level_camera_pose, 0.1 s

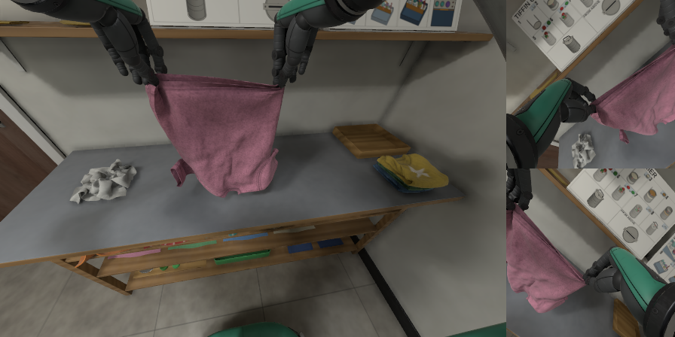R 52 87 339, -11 96 27, -35 -30 89, 0, tips 13 43 124, 21 46 124, 5 53 126, -13 47 122, -28 48 109. L -168 86 308, 1 96 29, -4 29 -95, 0, tips 16 -50 122, 25 -60 126, 3 -50 124, -12 -51 122, -28 -52 109. Base. Head -9 34. Camera 1282, 1 68 74, 100 -2 0
R513522335489596527465470589000t500500500i500500500m500500500r500500500l500500500 L458522327501596529496529405000t500500500i500500500m500500500r500500500l500500500 B500500500 E500500

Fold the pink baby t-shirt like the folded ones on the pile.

R513522330491597522464477590000t507536480i497482491m500488494l500501500 L458522322500597524496523403000t504472483i495520491m502506497 E499500
